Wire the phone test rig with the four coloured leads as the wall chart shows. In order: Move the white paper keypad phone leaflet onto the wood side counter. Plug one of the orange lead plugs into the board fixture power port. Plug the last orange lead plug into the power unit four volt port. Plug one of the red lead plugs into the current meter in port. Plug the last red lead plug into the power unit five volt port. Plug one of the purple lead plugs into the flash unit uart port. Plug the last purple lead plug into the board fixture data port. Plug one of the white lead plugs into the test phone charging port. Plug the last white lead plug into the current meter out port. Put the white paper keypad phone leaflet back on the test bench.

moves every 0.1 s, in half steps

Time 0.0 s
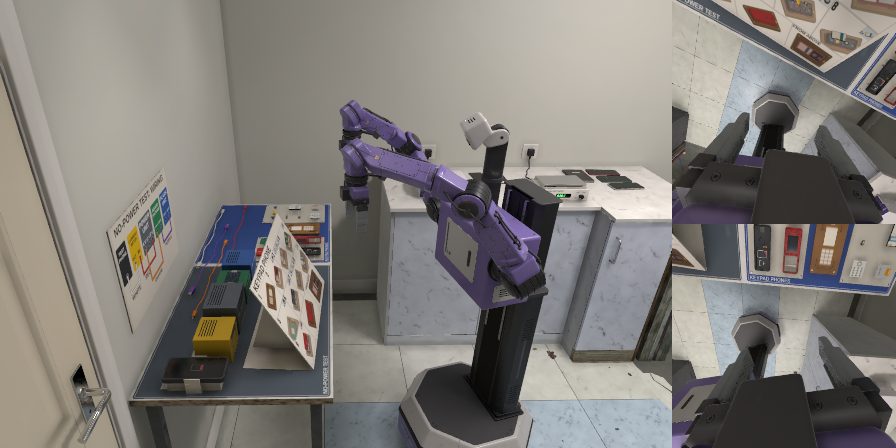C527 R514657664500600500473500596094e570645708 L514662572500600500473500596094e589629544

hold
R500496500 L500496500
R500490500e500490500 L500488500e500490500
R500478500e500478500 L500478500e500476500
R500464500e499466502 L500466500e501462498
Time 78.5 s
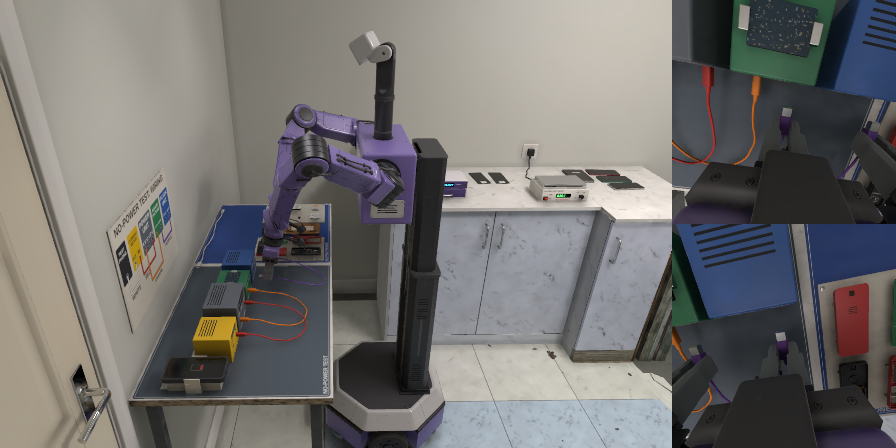C527 R442719615481598499499500600014e468612678 L442719585482598500499500600014e482599543

R472528501 L473528499e478526509
R468510501 L468508500
R474502502 L472502501
R485500501 L483500500
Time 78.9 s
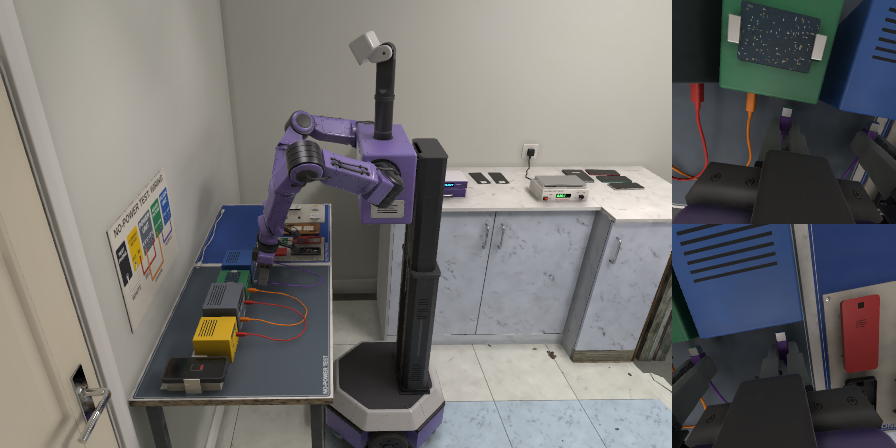C527 R437723615481598500499500600014e466617678 L437723585481598500499500600014e479602545

hold
hold
R500500500
hold
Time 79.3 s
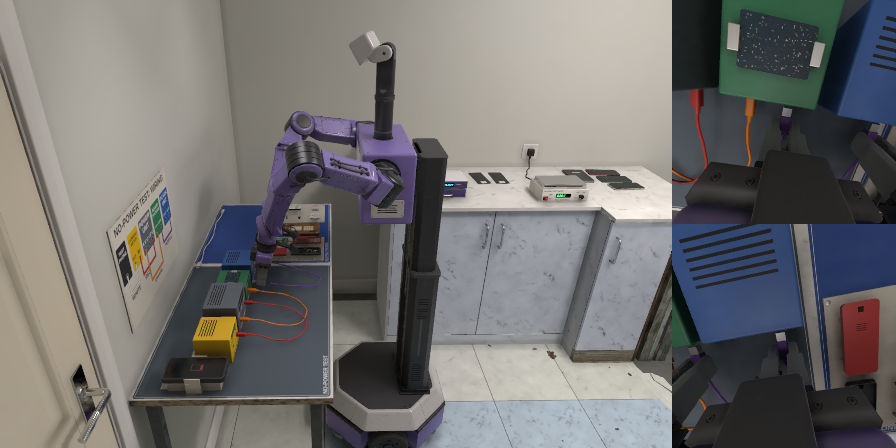C527 R436723615481598500499500600014e466617678 L436723585481598500499500600014e479602545

R497500501 L497500501
R493500502 L491498501
R485498501 L485498499
R481498500 L481498500
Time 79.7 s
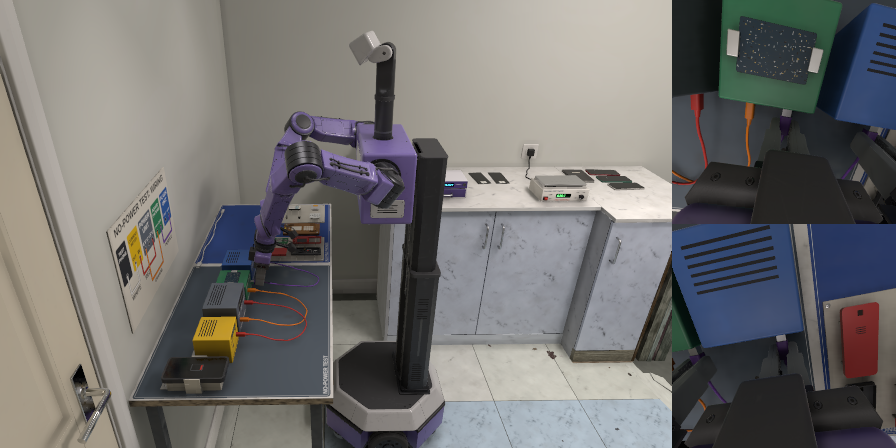C527 R435723615481598500499500600014e466618678 L435723585481598500499500600014e478603545

R479498499 L479500499
R479500499 L478500501
R475500500 L473500499
R470500500 L469502498
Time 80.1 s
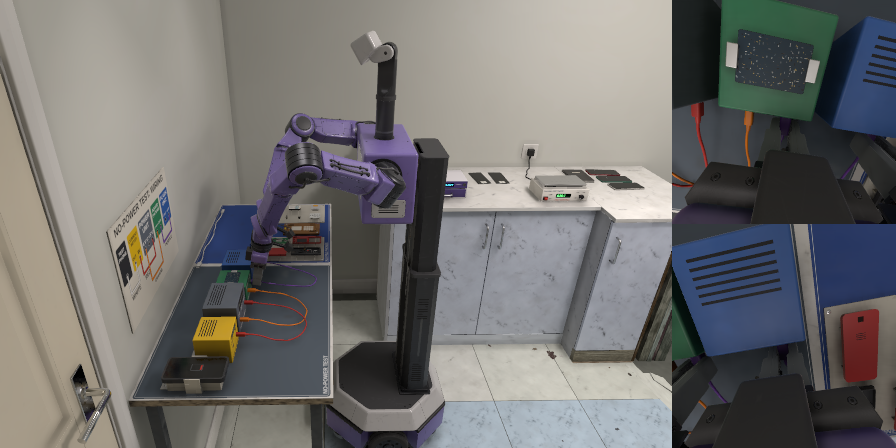C527 R432723615482598500499500600014e465619678 L433723585482598500499500600014e477604545

R470500500 L468500500
R470500500 L469502498
hold
hold
